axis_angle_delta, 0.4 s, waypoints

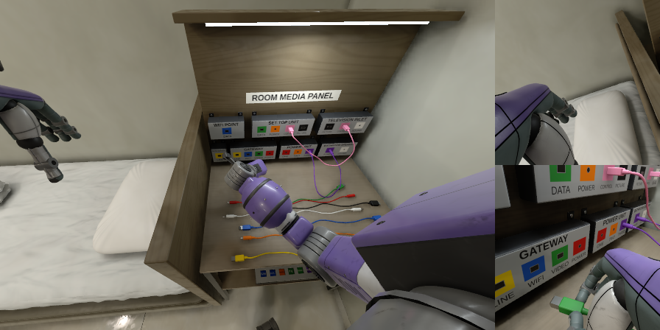R 552 -264 847, 52 -1 -85, 8 -99 7, 4, tips 18 33 107, 18 59 109, 6 45 62, -10 43 56. L 468 153 1187, 0 0 -100, -100 0 0, 96, tips 15 12 123, 21 -106 124, 4 -106 125, -13 -107 122. Base. Head -27 46. Camera 130 -36 1377, 62 -31 -72, -45 -89 0

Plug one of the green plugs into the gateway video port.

right position: 0.1 -3.3 1.0; rotation: -0.02 0.00 -1.00 17.6; gripper: 0.0; thumb: 0.1 1.4 -0.8; index: 0.3 -1.6 -1.0; middle: 0.0 0.1 -0.1; ring: 0.0 0.0 0.0
left position: 0.0 0.0 0.0
base: 0.0 0.0 0.0
